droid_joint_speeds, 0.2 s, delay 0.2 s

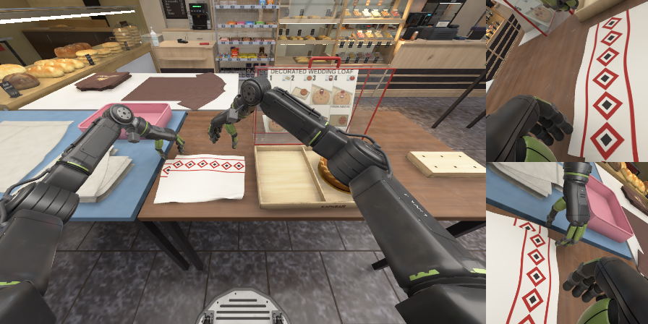R joints 82 8 -65 66 80 -71 -12, 572 70 120, 1 1 -100, 42 91 1, 64, tips 15 7 125, 21 86 125, 4 86 125, -13 86 122, -28 89 109. L joints 66 41 -48 59 89 -76 -50, 611 292 31, 1 -1 -100, -53 84 -2, 47, tips 15 -16 124, 21 -78 125, 4 -77 125, -12 -78 122, -28 -80 110. Torso joints 348. Base. Camera 106 2 480, 71 0 -70, 0 -100 0

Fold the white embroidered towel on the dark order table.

[0.00, 0.00, 0.00, 0.01, 0.00, 0.00, 0.01, 0.33, 0.000, 0.000, 0.000, 0.000, 0.000, 0.000, 0.000, 0.000, 0.000, 0.000, 0.000, 0.000, 0.000, 0.000, 0.000, -0.01, 0.01, 0.00, 0.00, 0.01, 0.00, -0.01, 0.52, 0.000, 0.000, 0.000, 0.000, 0.000, 0.000, 0.000, 0.000, 0.000, 0.000, 0.000, 0.000, 0.000, 0.000, 0.000, 0.000, 0.000, 0.000, 0.00]
